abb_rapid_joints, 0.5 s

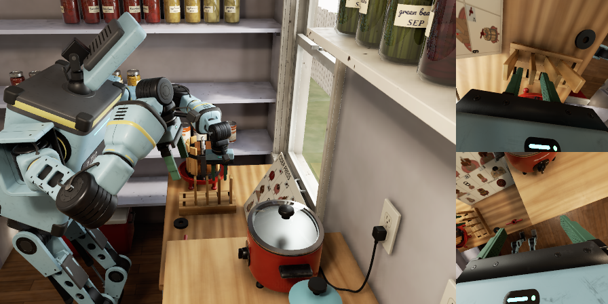R joints 116 47 -58 115 -86 115 -113, 443 -234 490, 26 0 -97, 0 -100 0, 110. L joints 97 45 -91 96 -100 81 -29, 504 245 166, -1 -1 -100, -99 -16 1, 36. Torso joints 453. Base. Camera 638 -1146 1004, -6 89 -46, 100 8 1
T_ROB_R: MoveAbsJ [116.2,46.9,-58.3,114.7,-85.7,115.1,-113.2], vmax, fine, tool0;
T_ROB_R: g_MoveTo 110.0;
T_ROB_L: MoveAbsJ [97.2,45.3,-90.7,96.3,-100.2,80.5,-28.6], vmax, fine, tool0;
T_ROB_L: g_MoveTo 36.4;
Set_torso [453.0];
Set_base [0.0,0.0,0.0];

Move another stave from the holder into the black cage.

T_ROB_L: MoveAbsJ [96.5,45.1,-90.9,96.0,-100.8,79.7,-28.8], vmax, fine, tool0;
Set_base [0.0,0.1,0.0];
